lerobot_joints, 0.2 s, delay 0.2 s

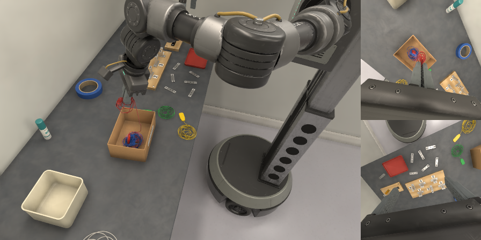R joints 128 -18 -125 76 -50 46 -171, 510 89 332, 0 0 -100, 0 100 0, 110. L joints 121 67 -122 95 -71 3 -15, 530 541 259, 28 3 -96, 72 -67 19, 3. Torso joints 838. Camera 212 991 790, 20 -62 -76, -93 -37 6
{"right_j1.pos": 128.0, "right_j2.pos": -18.3, "right_j3.pos": -124.8, "right_j4.pos": 75.7, "right_j5.pos": -50.3, "right_j6.pos": 45.7, "right_j7.pos": -170.7, "right_grip.pos": 100, "left_j1.pos": 120.6, "left_j2.pos": 67.1, "left_j3.pos": -122.3, "left_j4.pos": 95.3, "left_j5.pos": -71.4, "left_j6.pos": 2.6, "left_j7.pos": -14.6, "left_grip.pos": 3, "t1.pos": 838.3}

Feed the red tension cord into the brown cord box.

{"right_j1.pos": 127.8, "right_j2.pos": -18.4, "right_j3.pos": -124.9, "right_j4.pos": 75.7, "right_j5.pos": -50.3, "right_j6.pos": 45.6, "right_j7.pos": -170.7, "right_grip.pos": 100, "left_j1.pos": 104.9, "left_j2.pos": 61.3, "left_j3.pos": -124.0, "left_j4.pos": 85.2, "left_j5.pos": -62.6, "left_j6.pos": 5.0, "left_j7.pos": -17.5, "left_grip.pos": 0, "t1.pos": 839.9}
